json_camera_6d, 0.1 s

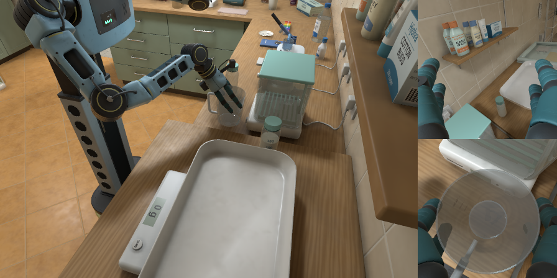R 79 -151 964, 56 52 64, 20 66 -72, 111, tips 19 -63 130, 19 65 130, -19 57 131, -19 -57 131. L 57 -497 684, 43 66 -62, -89 44 -15, 112, tips 19 66 131, 19 -66 131, -19 -66 131, -19 66 131. Camera 604, 0 -74 -68
{"right": {"position": [0.079, -0.151, 0.964], "rotation": [0.800, -0.538, -0.266, 0.205, 0.661, -0.722], "gripper": 0.111, "thumb": [0.019, -0.063, 0.130], "index": [0.019, 0.065, 0.130], "middle": [-0.019, 0.057, 0.131], "ring": [-0.019, -0.057, 0.131]}, "left": {"position": [0.057, -0.497, 0.684], "rotation": [-0.172, -0.610, -0.773, -0.887, 0.437, -0.147], "gripper": 0.112, "thumb": [0.019, 0.066, 0.131], "index": [0.019, -0.066, 0.131], "middle": [-0.019, -0.066, 0.131], "ring": [-0.019, 0.066, 0.131]}}

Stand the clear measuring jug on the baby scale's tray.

{"right": {"position": [0.078, -0.151, 0.964], "rotation": [0.800, -0.538, -0.266, 0.205, 0.661, -0.722], "gripper": 0.091, "thumb": [0.019, -0.047, 0.133], "index": [0.019, 0.043, 0.135], "middle": [-0.019, 0.041, 0.134], "ring": [-0.019, -0.040, 0.134]}, "left": {"position": [0.057, -0.497, 0.684], "rotation": [-0.173, -0.610, -0.773, -0.887, 0.438, -0.146], "gripper": 0.112, "thumb": [0.019, 0.066, 0.131], "index": [0.019, -0.066, 0.131], "middle": [-0.019, -0.066, 0.131], "ring": [-0.019, 0.066, 0.131]}}
